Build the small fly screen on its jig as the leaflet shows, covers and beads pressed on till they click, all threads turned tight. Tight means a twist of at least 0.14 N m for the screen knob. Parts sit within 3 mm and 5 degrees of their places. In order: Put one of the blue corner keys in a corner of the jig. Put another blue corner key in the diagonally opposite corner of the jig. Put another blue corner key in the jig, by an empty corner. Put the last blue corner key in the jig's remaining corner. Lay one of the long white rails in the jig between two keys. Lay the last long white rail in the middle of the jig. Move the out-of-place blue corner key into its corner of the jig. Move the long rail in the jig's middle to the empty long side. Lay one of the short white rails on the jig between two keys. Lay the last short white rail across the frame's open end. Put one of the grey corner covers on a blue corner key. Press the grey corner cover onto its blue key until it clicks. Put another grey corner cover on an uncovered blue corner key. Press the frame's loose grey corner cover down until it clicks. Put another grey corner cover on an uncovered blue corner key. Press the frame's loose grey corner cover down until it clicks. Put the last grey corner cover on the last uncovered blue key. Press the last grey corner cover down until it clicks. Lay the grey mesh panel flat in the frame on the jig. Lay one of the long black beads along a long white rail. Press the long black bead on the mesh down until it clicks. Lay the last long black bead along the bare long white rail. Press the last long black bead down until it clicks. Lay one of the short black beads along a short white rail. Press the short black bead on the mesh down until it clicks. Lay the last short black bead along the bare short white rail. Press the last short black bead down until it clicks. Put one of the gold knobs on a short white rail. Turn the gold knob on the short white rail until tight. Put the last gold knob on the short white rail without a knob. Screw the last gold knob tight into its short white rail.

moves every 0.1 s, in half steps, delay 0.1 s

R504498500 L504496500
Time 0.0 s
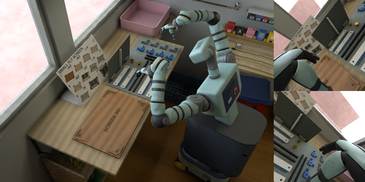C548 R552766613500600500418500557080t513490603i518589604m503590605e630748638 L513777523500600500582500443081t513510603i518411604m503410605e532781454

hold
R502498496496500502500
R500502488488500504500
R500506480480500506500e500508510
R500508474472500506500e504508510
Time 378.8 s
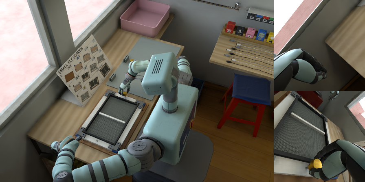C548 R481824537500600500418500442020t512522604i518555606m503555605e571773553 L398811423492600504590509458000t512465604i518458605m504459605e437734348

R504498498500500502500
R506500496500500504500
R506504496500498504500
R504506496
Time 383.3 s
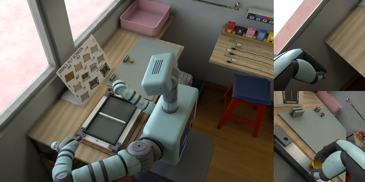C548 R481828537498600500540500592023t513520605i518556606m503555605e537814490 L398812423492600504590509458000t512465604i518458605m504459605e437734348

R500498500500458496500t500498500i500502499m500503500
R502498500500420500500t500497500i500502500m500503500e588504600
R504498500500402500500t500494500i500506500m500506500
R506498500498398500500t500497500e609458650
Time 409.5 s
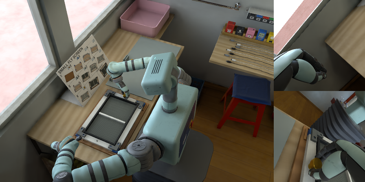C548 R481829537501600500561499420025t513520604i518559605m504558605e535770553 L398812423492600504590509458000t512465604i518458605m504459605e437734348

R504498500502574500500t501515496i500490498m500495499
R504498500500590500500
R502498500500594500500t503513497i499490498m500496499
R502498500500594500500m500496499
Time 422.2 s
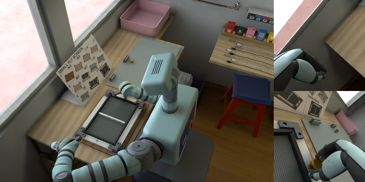C548 R482829537500600502488498599028t512519605i518560605m503559605e552813509 L398811423492600504590509458000t512465604i518458605m504459605e437734347

R502498498498480500500t500501499i499500500m501500500
Rt500505498i500498499m500499499
R500496500498506500500t501511497i500494499m500498499
R502496500500528500500t501515496i500491498m500495498
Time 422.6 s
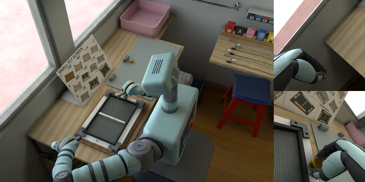C548 R482829537501600501472500596023t513522604i518558605m503557605e559809520 L398812423492600504590509458000t512465604i518458605m504459605e437734348

R502496500500548500500
R502496500500558500500i499491498
R502496500502562500500t503513497
R502496500502562500500t506514497
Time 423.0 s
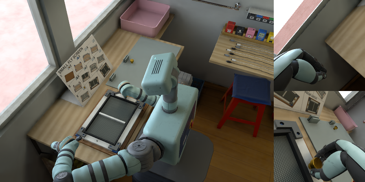C548 R482829537500600500508500600020t509523604i518557605m503556604e550814506 L398812423492600504590509458000t512465604i518458605m504459605e437734348

R502498500502558500500e434496436
R502498500502536500500
hold
R500496502500502500500t508512496i499490497m500499500
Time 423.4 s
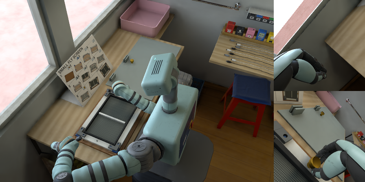C548 R482829536500600500540500591018t509525604i518557605m503554604e537815492 L398812423492600504590509458000t512465604i518458605m504459605e437734348

Rt509511497i499491497
R500498502t509510497m500500501
Rt507508498i500494498
Rt502503500i500498500
Rt499500500i500501500m500500499
R498496504t500499500i500501500m500501499
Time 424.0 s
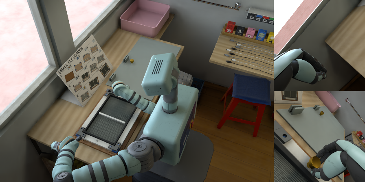C548 R482829536501600500541500591019t509524604i518558605m503554605e537814491 L398811423492600504590509458000t512465604i518458605m504459605e437734348

R498496502500494502500t501498500i500502500m500503500
R500496502500468502500t501498500i500502500m500503500e532504528
R502498502500440500500t505502500i501500500m500502501
R504498502500428500500t505514497i500492499m500497500
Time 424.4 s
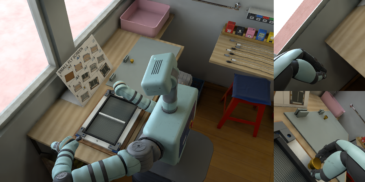C548 R481829537500600500525500597025t509521604i518560605m503557604e540815494 L398812423492600504590509458000t512465604i518458605m504459605e437734348

R504498500500430500500t505526492i499484496m500493498e578484602
R502498500498456500500t505534485i499479493m501489496
Rt503532485i499478492
Rt502532485
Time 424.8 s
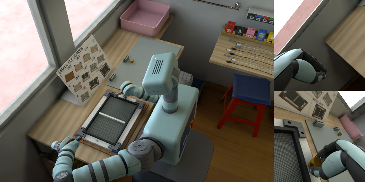C548 R482829537501600501486500599019t514525604i518558605m503555604e554813511 L398811423492600504590509458000t512465604i518458605m504459605e437734348

R500498500500500502500t501532485
hold
R502498502500502500500
R502498502500508500500
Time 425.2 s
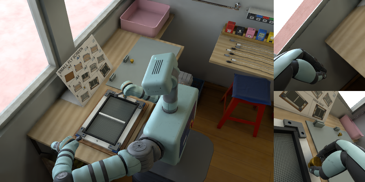C548 R482829537500600501486499599019t514525604i516558605m504555604e555813511 L398812423492600504590509458000t512465604i518458605m504459605e437734348

R500498500500514500500t500532485
R500498500500516500500
R502498500500514500500
R502498502500514500500
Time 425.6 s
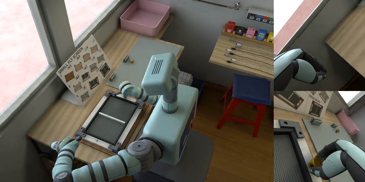C548 R482829537501600500495500600019t512525604i517558605m504556604e552814507 L398812423492600504590509458000t512465604i518458605m504459605e437734348

R502498502500516500500
R502498500500516502500
R504498500500516500500
R504498502500516500500t504531485m500488496
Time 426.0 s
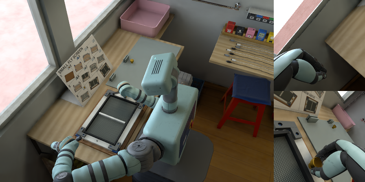C548 R481829537500600500508500600019t510525604i517558605m504557605e548815502 L398812423492600504590509458000t512465604i518458605m504459605e437734348

R504498502500516500500
R504498500500516500500
R504498500500516500500 Lt501497499
R504498502500516500500e484498490
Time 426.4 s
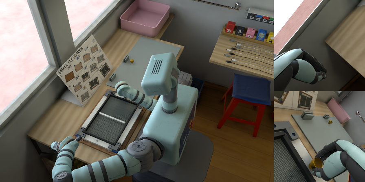C548 R481829537500600500520500598019t507526604i517557605m504557605e544815497 L398812423492600504590509458000t512465604i518458605m504459605e437734348

R504498502500514500500t509531485m500487495
R504496500500508500500
hold
Rt511531485
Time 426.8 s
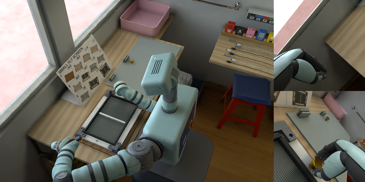C548 R481829537500600500527500596018t505526603i518556605m503556605e541815495 L398812423492600504590509458000t512465604i518458605m504459605e437734348

hold
Rt509524491i500485495m501491497
Rt503509498i500495499m500497499
Rt499500500i499500500m500501500
R502498502t499499500i499501500m500502500
Rt500499500i499502500m500502500
Rt500499499i500502500m500503500
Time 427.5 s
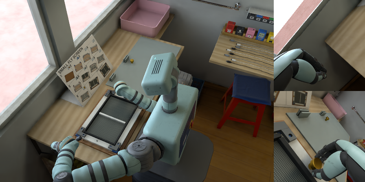C548 R482829537500600500527500596022t505523604i518558605m503558605e541815495 L398812423492600504590509458000t512465604i518458605m504459605e437734348

Rt501494500i500506500m500505500
Rt505492500i500506500
Rt506493501i500503500m501502500
Rt505497500m501501500
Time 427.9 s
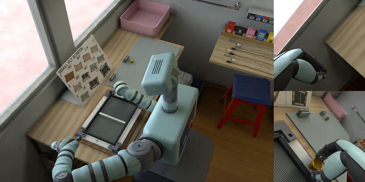C548 R482829537500600500528500596032t507518604i518563605m503562605e541815495 L398812423492600504590509458000t512465604i518458605m504459605e437734348

Rt503500500i500499500
Rt502501500
hold
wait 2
R504498500500494500500
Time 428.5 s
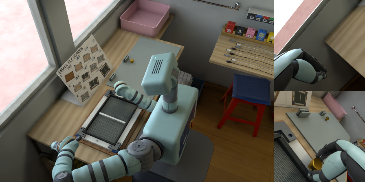C548 R482829537500600500527500596034t512516604i518563605m503563605e541815495 L398812423492600504590509458000t512465604i518458605m504459605e437734348

R504496502500462500500
R502496502500430502500t500502500i500497500m500497500e580492600
R504498500500414502500t500504500i500495500m500495500
R506500498498416500500t500504500e587452628
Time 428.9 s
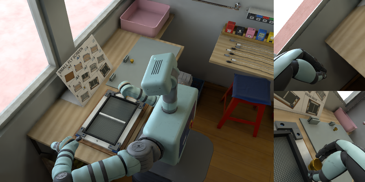C548 R481829537500600501492499600032t512517604i518562605m504562605e550814505 L398812423492600504590509458000t512465604i518458605m504459605e437734348

R504498498498448498500t500504500i500495500m500495500
Rt500504500i500495500m500495500
Ri500497500m500495500
Rt500499500i500501500m500495500
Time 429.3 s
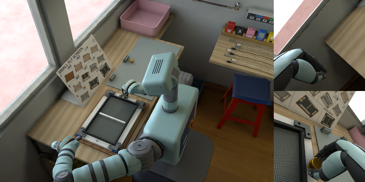C548 R482829537501600501462500592023t512520604i518557606m504556605e562808522 L398811423492600504590509458000t512465604i518458605m504459605e437734348

Rt500501500i500498500m500499500
R502498500500502502500t501514497i499490497m500496498
R502498500500508502500t503524492i499483494m500493496
R502498500500514500500t503525491i499484494m500492496
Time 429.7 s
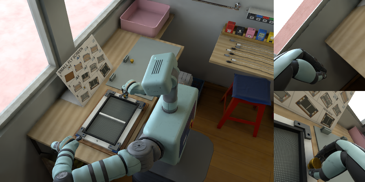C548 R482829537500600501463499593021t512521604i518556605m503554605e562808522 L398811423492600504590509458000t512465604i518458605m504459605e437734348

R502496498500516500500t503525491i499483494
R502496498500516500500t504526490i499482493m501492497
R502496500500516500500t506529488i499479492m501491496 Lt500497499
R502496500500516500500t507532486i499478491m501490496e482506482
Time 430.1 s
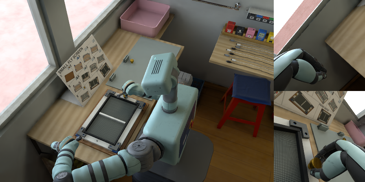C548 R482829537500600500473500596019t510523604i518556605m503553604e559811517 L398812423492600504590509458000t512465604i518458605m504459605e437734348

R502498500500516500500i499477491m501489496
R502498500500516500500t509532485
R504496500500516500500
R504496498500516500500
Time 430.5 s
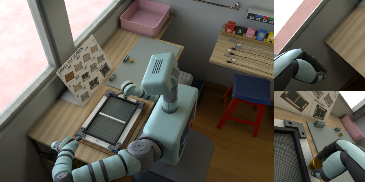C548 R482829537500600500486500599019t507523604i516555605m504554605e555812513 L398812423492600504590509458000t512465604i518458605m504459605e437734348

R504498500502516500500
R504498500500518500500t512532486m500488495
R504496500500518500500
R504496498500516500500
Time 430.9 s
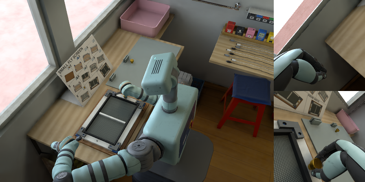C548 R482829537500600500498500600019t507523604i516555605m503554605e552814507 L398812423492600504590509458000t512465604i518458605m504459605e437734348

Rt513533485
R504498498500504500500
hold
hold
R502496500500500500500t515533485
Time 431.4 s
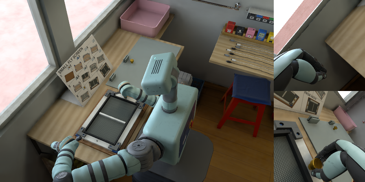C548 R482829537500600500503500600018t507523604i516555605m503554605e550814504 L398812423492600504590509458000t512465604i518458605m504459605e437734347

hold
hold
R504498500
R502498500500500500500
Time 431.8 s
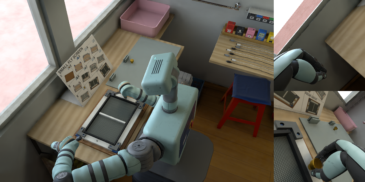C548 R482829537500600500502500600019t507523604i516555605m503553605e550814505 L398812423492600504590509458000t512465604i518458605m504459605e437734348

hold
Rt516534484m501489495
hold
Rt512525491i501484494m501492497
Rt504508499i500495499m500498500
Rt500499500i499501500m500501500
Rt500499500i499502500m500501500
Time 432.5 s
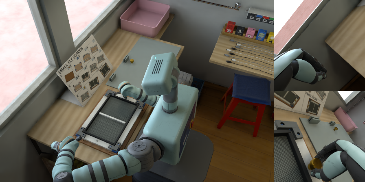C548 R482829537500600501501499600020t508522604i517555605m503554605e550814505 L398812423492600504590509458000t512465604i518458605m504459605e437734348

Rt500499500i499502500m500502500
Rt501498500i499502500m500503500
Rt502494500i500506500m500507500
Rt504493500i501507500m500507500
Rt504496500i502504500
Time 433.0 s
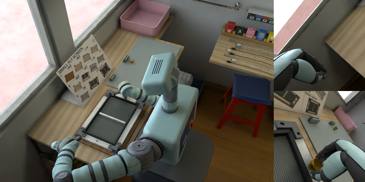C548 R482829537500600500501500600028t508518604i516560606m503558605e550814505 L398812423492600504590509458000t512465604i518458605m504459605e437734348

Rt503500500i501500500
Ri501499500
Rt501501500
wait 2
R504490500500502500500
